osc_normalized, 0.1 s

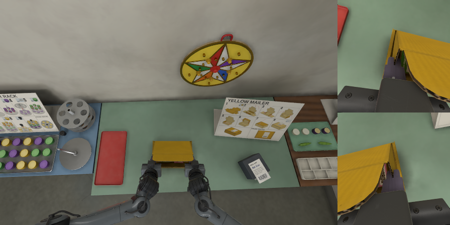R 301 -126 142, 62 0 -79, -4 -100 -3, 2. L 301 84 142, 62 0 -79, 4 -100 3, 2. Base. Head 0 69. Camera 216 0 1065, 36 0 -93, 0 -100 0

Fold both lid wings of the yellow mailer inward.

[-0.023, -0.003, -0.052, -0.008, -0.109, 0.008, 1.00, -0.023, 0.004, -0.052, 0.007, -0.108, -0.003, 1.00, 0.000, 0.000, 0.000, 0.000, 0.000]
